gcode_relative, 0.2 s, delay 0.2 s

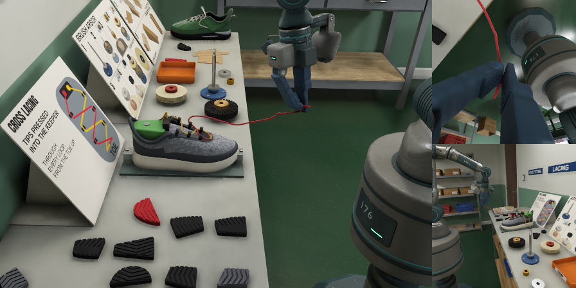R 380 -79 1060, -12 19 -98, -97 -21 7, 3. Base. Camera 849 650 1502, -29 -79 -54, -94 34 2

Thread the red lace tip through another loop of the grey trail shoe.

G91 G1 X-18.4 Y-20.7 Z-33.6 A-0.4 B1.4 C-0.1 S2.9
